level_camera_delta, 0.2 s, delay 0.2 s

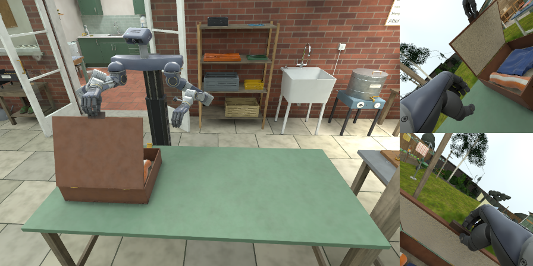R -524 472 977, 7 88 -47, 4 -47 -88, 15, tips 15 33 123, 21 62 124, 4 65 125, -12 62 122, -28 64 109. L -156 661 1182, -13 88 -45, 43 46 78, 30, tips 15 -24 124, 21 -70 125, 4 -69 125, -12 -70 121, -27 -72 109. Base. Camera 1744, -1 52 85, 100 2 0

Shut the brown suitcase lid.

R504533561488500501485t501510497i500496499m500497499r500498500l500498500 L500500500500500500501t499500500i500500500m500500500r500500500l500500500 B500500500
